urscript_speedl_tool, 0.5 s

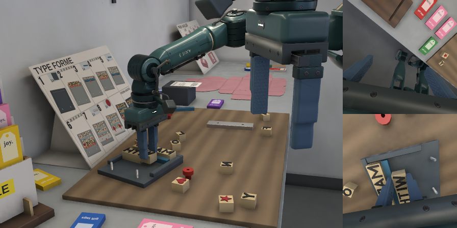R -68 373 890, 0 100 0, -57 0 -82, 27. L 118 142 425, 0 100 0, -14 0 99, 110. Base. Camera 430, -1 30 95, 100 3 0

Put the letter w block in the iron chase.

speedl(in_tool([-0.004, -0.003, 0.012, 0.00, 0.00, 0.00]), a=5) # right
rq_move(214) # right
speedl(in_tool([0.000, 0.000, 0.000, 0.00, 0.00, 0.00]), a=5) # left
rq_move(0) # left
set_base([0.000, 0.000, 0.000])
